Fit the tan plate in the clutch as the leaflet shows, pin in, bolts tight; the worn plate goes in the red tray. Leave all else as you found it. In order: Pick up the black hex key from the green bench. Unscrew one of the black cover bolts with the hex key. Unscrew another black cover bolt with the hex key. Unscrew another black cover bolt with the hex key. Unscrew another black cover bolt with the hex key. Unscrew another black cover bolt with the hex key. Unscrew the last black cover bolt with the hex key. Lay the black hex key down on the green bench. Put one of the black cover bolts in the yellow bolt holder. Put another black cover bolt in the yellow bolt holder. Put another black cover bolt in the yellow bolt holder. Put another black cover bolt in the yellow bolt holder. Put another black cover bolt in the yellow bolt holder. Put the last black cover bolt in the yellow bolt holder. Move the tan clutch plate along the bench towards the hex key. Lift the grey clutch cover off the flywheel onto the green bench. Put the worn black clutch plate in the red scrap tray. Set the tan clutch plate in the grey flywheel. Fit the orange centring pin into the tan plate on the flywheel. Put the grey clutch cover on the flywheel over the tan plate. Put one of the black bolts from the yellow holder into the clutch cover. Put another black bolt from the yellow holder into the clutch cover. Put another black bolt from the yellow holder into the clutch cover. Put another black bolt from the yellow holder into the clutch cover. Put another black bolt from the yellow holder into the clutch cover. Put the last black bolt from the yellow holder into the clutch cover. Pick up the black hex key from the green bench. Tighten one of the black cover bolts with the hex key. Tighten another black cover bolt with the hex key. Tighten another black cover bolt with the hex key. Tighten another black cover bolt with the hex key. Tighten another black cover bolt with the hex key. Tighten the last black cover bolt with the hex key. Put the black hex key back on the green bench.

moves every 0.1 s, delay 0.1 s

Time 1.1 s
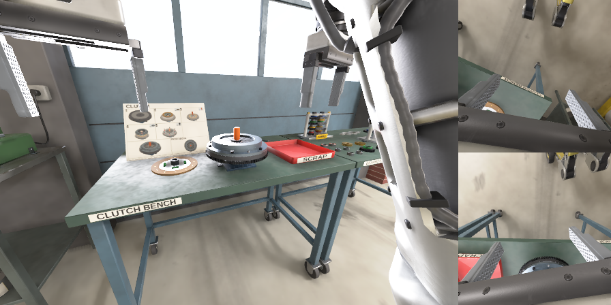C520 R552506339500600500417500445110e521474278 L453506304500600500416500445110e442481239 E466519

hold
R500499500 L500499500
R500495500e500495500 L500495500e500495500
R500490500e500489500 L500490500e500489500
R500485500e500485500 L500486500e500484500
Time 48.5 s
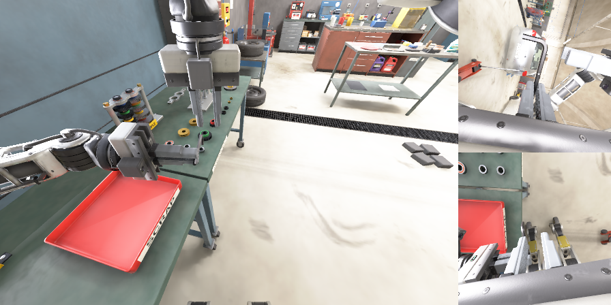C545 R489547314500600500600500503023e558495295 L488554299600503501503400500006e375544256 E500545

R499509501
R500506500
L500501501
R500500500
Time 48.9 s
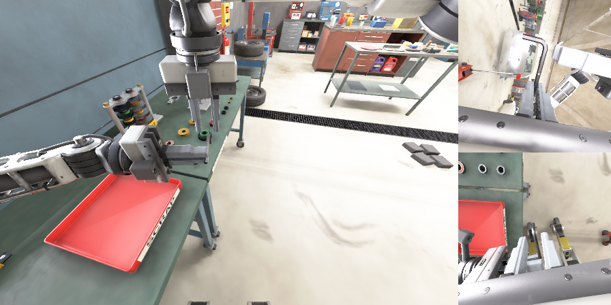C545 R489550315500600500600500503023e558496296 L490553299600500503500400500006e376545258 E500545

hold
hold
R500506500
R500512500
R500515500
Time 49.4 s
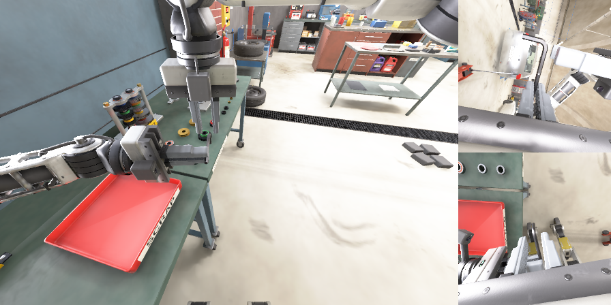C545 R489551315500600500600500503023e558497296 L490554299600500503500400500006e376545258 E500545

R500513500
R500507500
R500502500
hold
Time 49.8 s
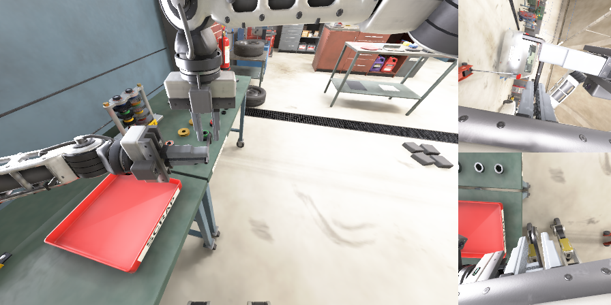C545 R489556315500600500600500503023e559499297 L490554299600500503500400500006e376545258 E500545

hold
R500500500500499500477
hold
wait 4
L500500500500500500518
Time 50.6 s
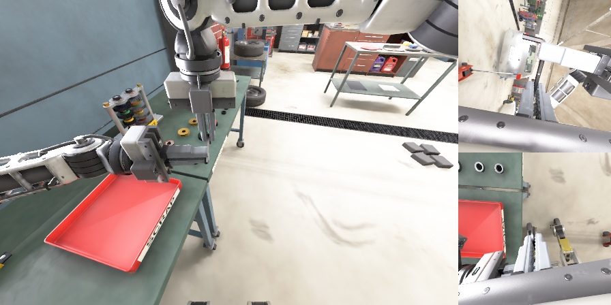C545 R489556315500600500600500503005e559499297 L490554299600500503500400500006e376545258 E500545

hold
hold
hold
L496500499
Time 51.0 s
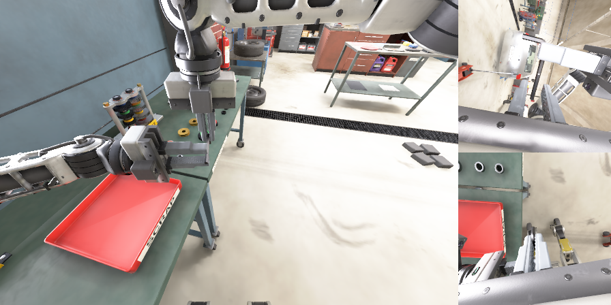C545 R489556315500600500600500503005e559499297 L490554299600500503500400500024e376545258 E500545

L487499499
L474500499
L462501500500500501500
L453502502500502506500
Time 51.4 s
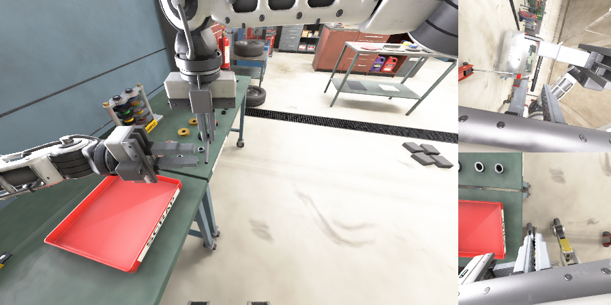C545 R489556315500600500600500503005e559499297 L479554299600501503501400500024e372541249 E500545

L448505505500504514500
L446509510501506522500
L444513514501508530500
L443515517501509535500
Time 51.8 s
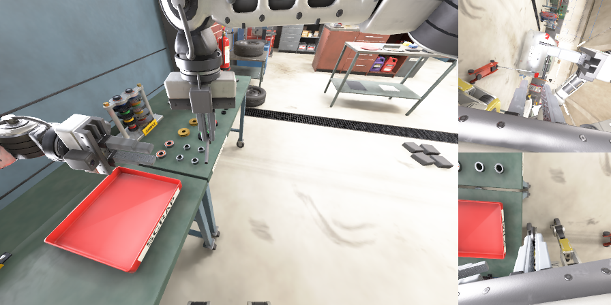C545 R489556315500600500600500503005e559499297 L459556302597525497525403498024e370535242 E500545

L442515519503509537500
L441515520505509537500
L440514520506508537500
L439512521507508536500e505495522
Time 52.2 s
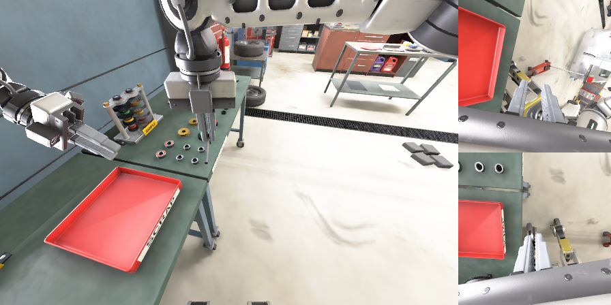C545 R489556315500600500600500503005e559499297 L430563311564576489575435486024e372534250 E500545

L438511522508509536500e505493519
L441509521508509535500
L446507520508508531500
L456505517508506525500
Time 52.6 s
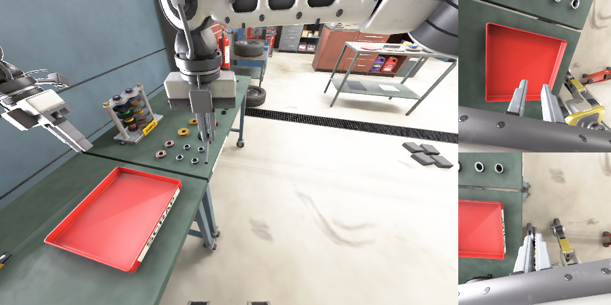C545 R489556315500600500600500503005e559499297 L407567319524597493593475472024e373532256 E500545

L469504512506505518500
L482502508504504512500
L493500504
hold
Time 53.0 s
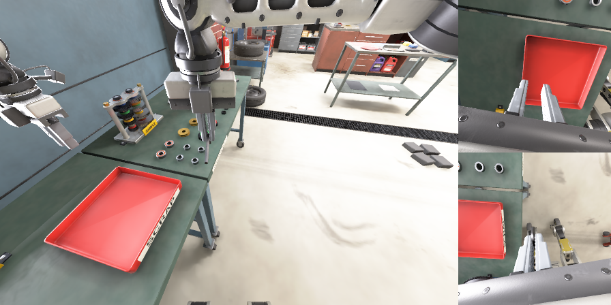C545 R489556315500600500600500503005e559499297 L395568323500600499594500465024e374532257 E500545

hold
B500500499
B500500489
B500500473
R502500500 L501500501 B500500456
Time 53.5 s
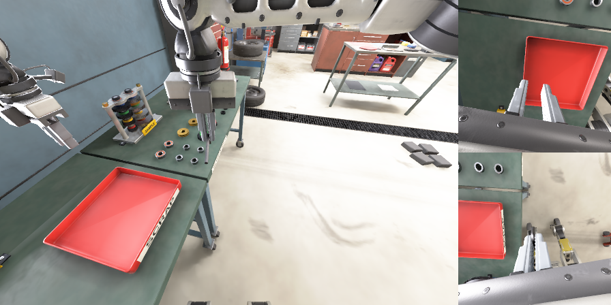C545 R489556315500600500600500503005e560499296 L395568324500600500594500465024e375532259 E500545

R502500500500501500500 L502500502 B500500445
B500500441
B500500446
B500500458
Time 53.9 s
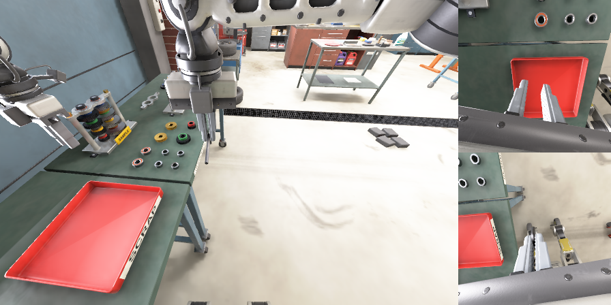C545 R489556315500600500600500503005e559499297 L395568324500600500594500465024e374532258 E500545

L499500499 B500500476
B497500492
R498500500 L498500499 B486500500
B470500501
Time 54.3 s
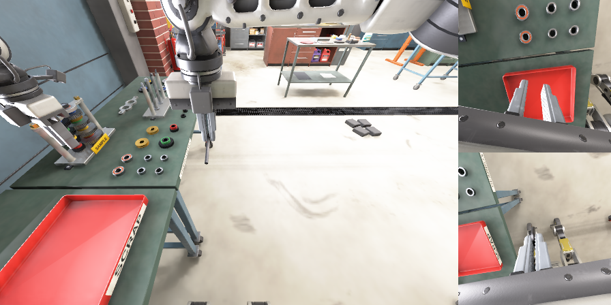C546 R489556315500600500600500503005e558499295 L395568324500600499594500465024e374531255 E500545

B456500500
B448500500
B447500499
B451500499
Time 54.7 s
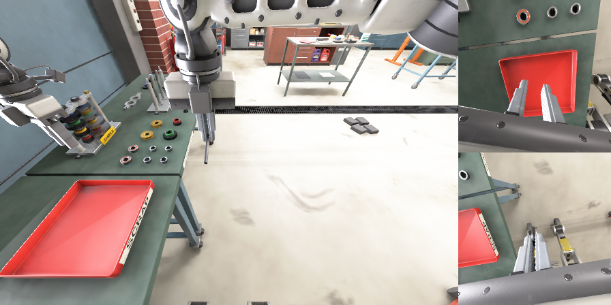C545 R489556315500600500600500503005e558499294 L395568324500600500594500465024e374532255 E500545

B461500499
B476500500
hold
B501500504
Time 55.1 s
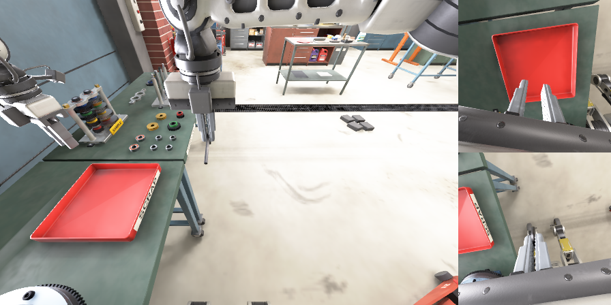C545 R489556315500600501600500503005e558499298 L395568324500600500594500465024e374532258 E500545

B503500510
L500500499 B501500517
R500499498 B500500523
R500500499500499500500 L499500499 B499500529
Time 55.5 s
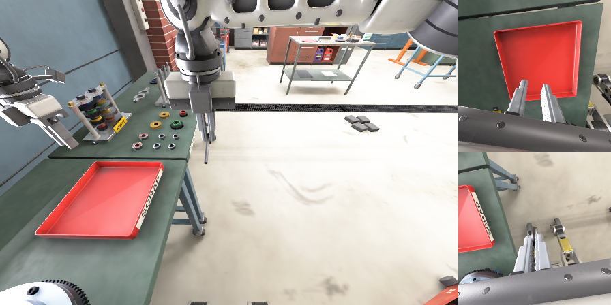C545 R489556315500600500600500503005e558499298 L395568324500600500594500465024e374532256 E500545

R499500500 B499500535
B500500541
B500500546
L500500500 B500500551
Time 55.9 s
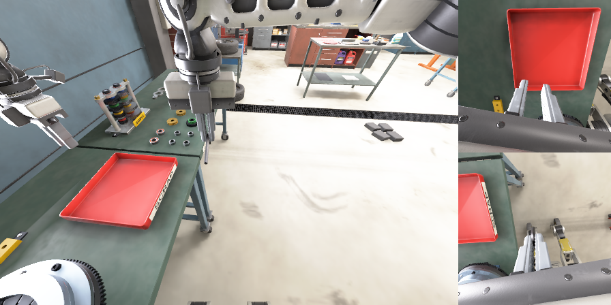C545 R489556315500600500600500503005e557499298 L395568323500600500594500465024e373532255 E500545

L500500499 B500500556
B500500560
L499500500500499500500 B500500564
B500500569
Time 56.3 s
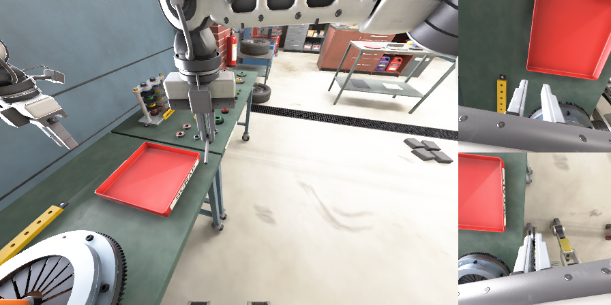C545 R488556315500600500600500503005e558499297 L395568323500600500594500465024e374532257 E500545

B500500573
L500500499 B500500575
B500500577
B500500580
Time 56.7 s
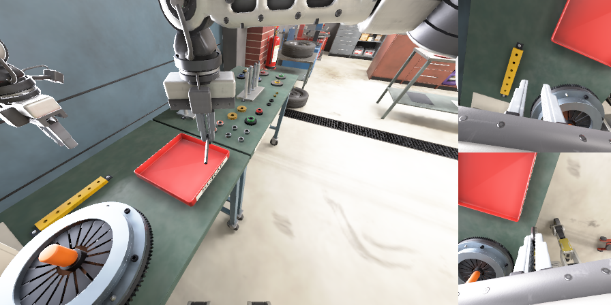C545 R489556315500600500600500503005e556499299 L395568323500600500594500466024e373532253 E500545

B500500582
R499500500 B500500583
B500500584
B500500584
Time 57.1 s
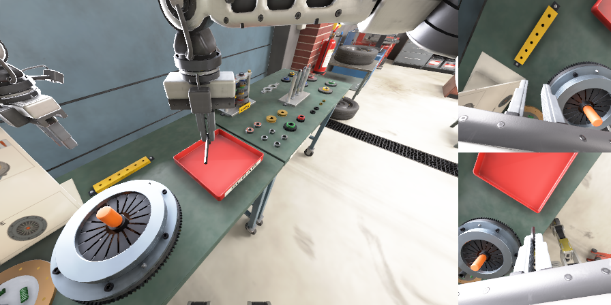C545 R488556315500600500600500503005e555499299 L395568323500600500594500466024e373532252 E500545

B500500583
B500500583
B500500582
B500500580
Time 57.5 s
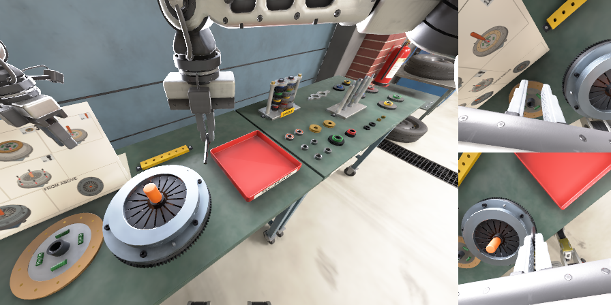C545 R488556315500600500600500503005e556499299 L395568323500600500594500466024e373532253 E500545

B500500578
B500500576
B500500573
B500500569
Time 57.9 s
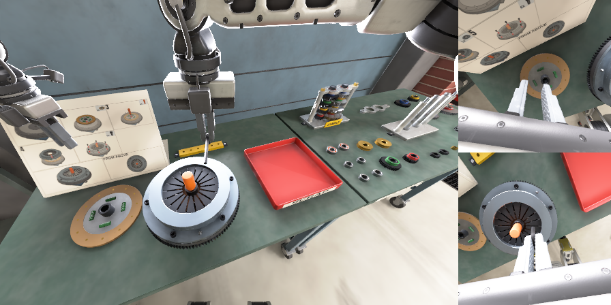C545 R488556315500600500600500503005e556499298 L395568323500600500594500466024e373532253 E500545

B500500565
B500500561
R501500500 B500500557
B500500552
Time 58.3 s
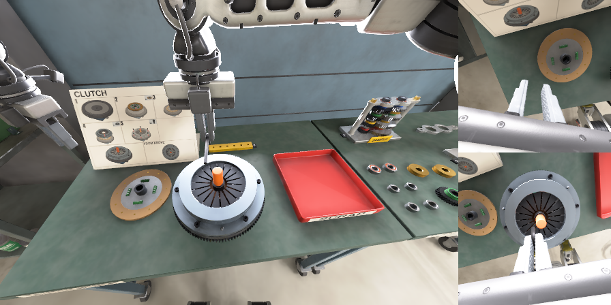C545 R488556315500600500600500503005e558499297 L395568323500600500594500466024e374532257 E500545

B500500547
L501500501 B500500541
B500500536
B500500530
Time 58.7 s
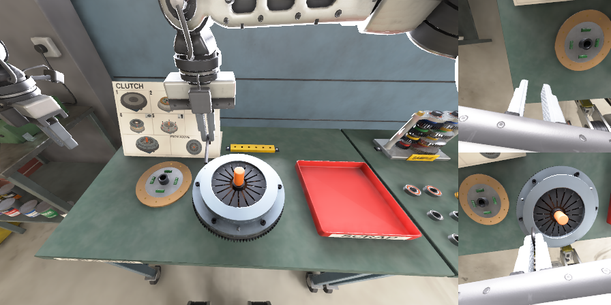C545 R489556315500600500600500503005e557499298 L395568323500600500594500466024e374532255 E500545

B500500524
B500500517
R501500500 L501500501500501500500 B500500511
hold
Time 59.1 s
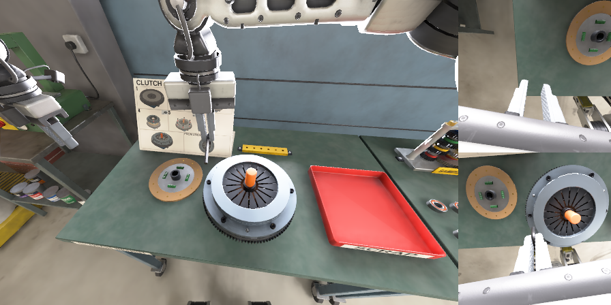C545 R489556315500600500600500503005e558499297 L395568323500600500594500466024e374532257 E500545

hold
hold
hold
hold
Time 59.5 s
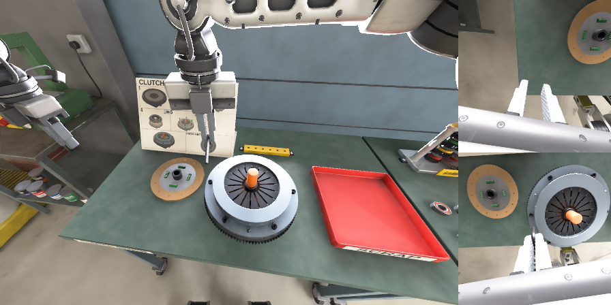C545 R489556315500600500600500503005e558499297 L395568324500600500594500465024e374532257 E500545

B500500491
B500500475
L501500501 B500500459
R502500501 L502500501 B500500451
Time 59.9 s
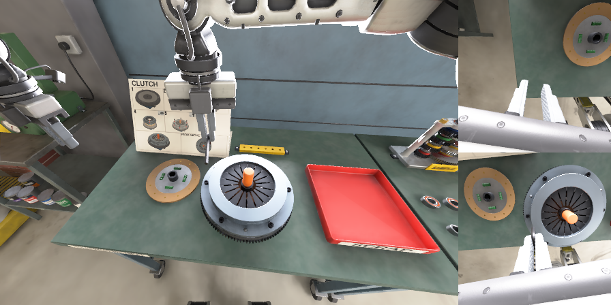C545 R489556315500600500600500503005e557499298 L395568324500600500594500465024e374532255 E500545

B500500454
L500500500 B500500467
R499500499
R498500499 L498500499
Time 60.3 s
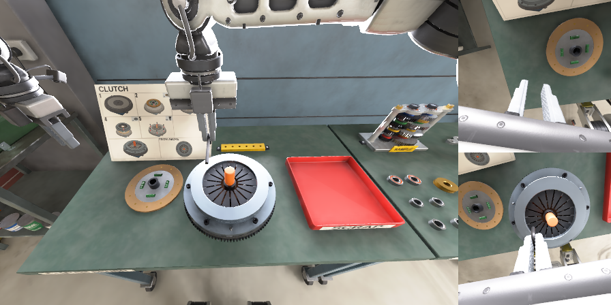C545 R489556315500600500600500503005e558499297 L395568324500600500594500465024e374532257 E500545

hold
hold
hold
R506503493
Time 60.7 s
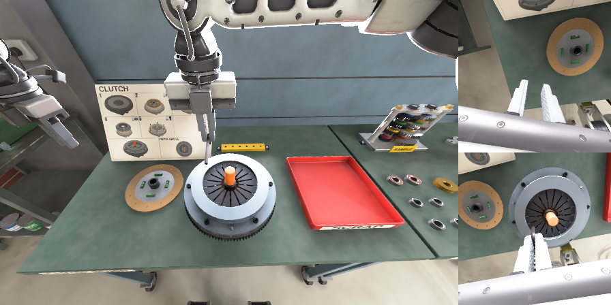C545 R489556315500600500600500503005e558499297 L395568324500600500594500465024e374532257 E500545

R513507485500501500500
R522511477
R528514471500502500500
R531516467
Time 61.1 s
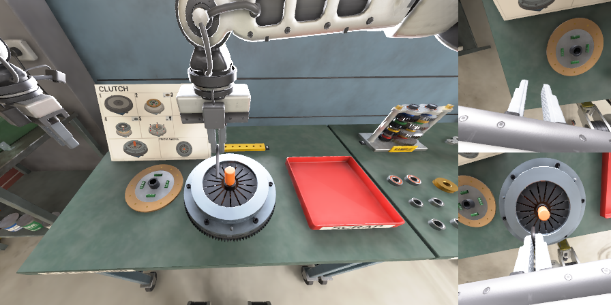C545 R496560307500600501600500502005e565498296 L395568324500600500594500465024e374532257 E500545

R532517465499502500500
R533517465
R532518466499502499500
R526521472
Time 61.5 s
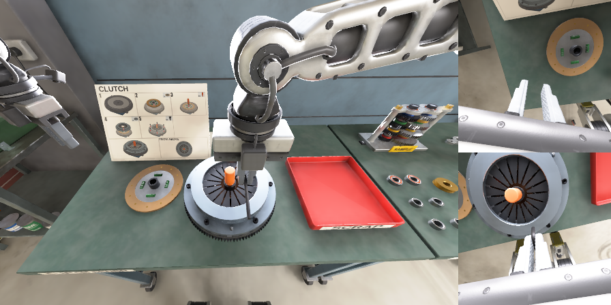C545 R511568290500600500600500499005e582500292 L395568324500600500594500465024e374532257 E500545

R519525480500501500500
R510526489
R503526496
R500525499
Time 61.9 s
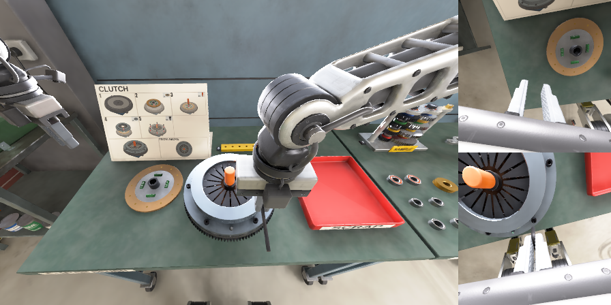C545 R516580284500600500600500498005e585504292 L395568324500600500594500465024e374532257 E500545

R500524500e494508506
R500522500
R500518500
R500511500
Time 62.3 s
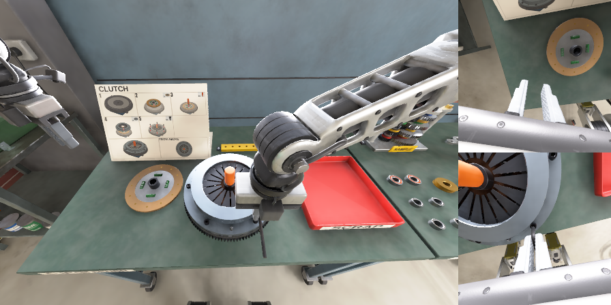C545 R516588284500600500600500498005e583507295 L395568324500600500594500465024e374532257 E500545

hold
hold
hold
R499501501
R499503501
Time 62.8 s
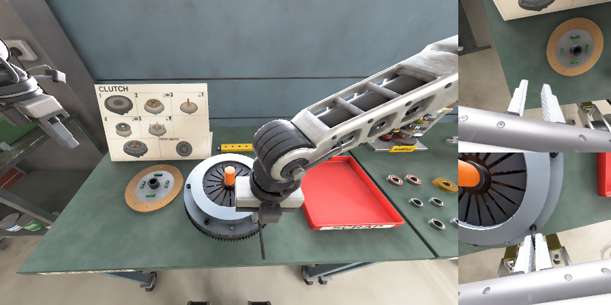C545 R516590284500600500600500498005e583509295 L395568324500600500594500465024e374532257 E500545

R500503500500498500500
R500503499500496500500
R500503499500495500500
R500502500499495500500
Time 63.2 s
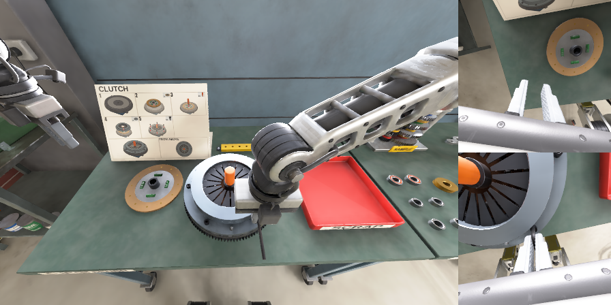C545 R516592284500600501600500503005e582510296 L395568324500600500594500465024e374532257 E500545

R500502500499497500500
hold
hold
R500498500
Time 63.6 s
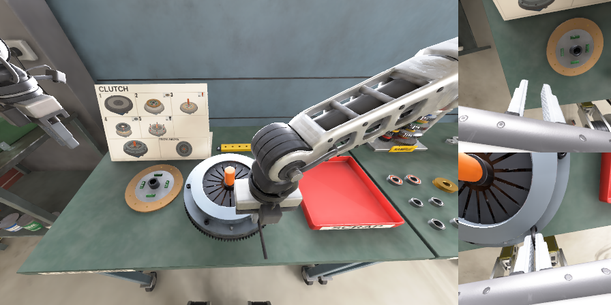C545 R516591284500600500600500505005e582510296 L395568324500600500594500465024e374532257 E500545

R500495500
R500497500500504500500
R500501499500508500500
R499502499500506500500
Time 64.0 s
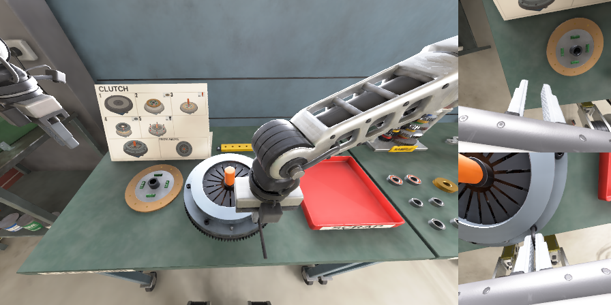C545 R516591284500600500600500499005e582509296 L395568324500600500594500465024e374532257 E500545

hold
hold
hold
R501501501500498500500
R501503501500496500500
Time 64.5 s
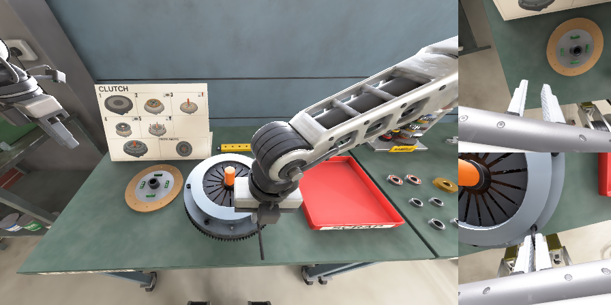C545 R516591284500600500600500499005e582510296 L395568324500600500594500465024e374532257 E500545

R500503500500495500500
R500503500500495500500
R500503500500496500500
hold
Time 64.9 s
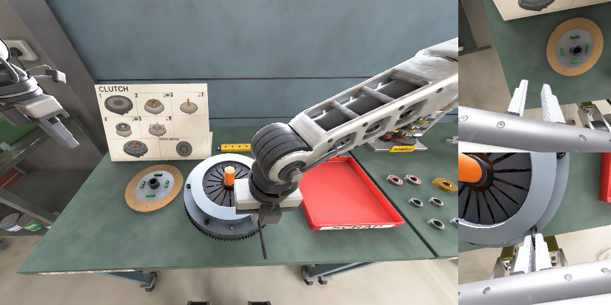C545 R516592284500600500600500505005e582510296 L395568324500600500594500465024e374532257 E500545

hold
R500498500
R500495500499501500500
R499497499498505500500
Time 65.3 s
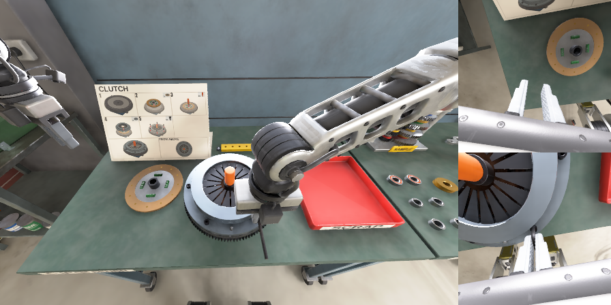C545 R516590284500600500600500505005e583510296 L395568324500600500594500465024e374532257 E500545

R499501499498508500500
hold
hold
hold
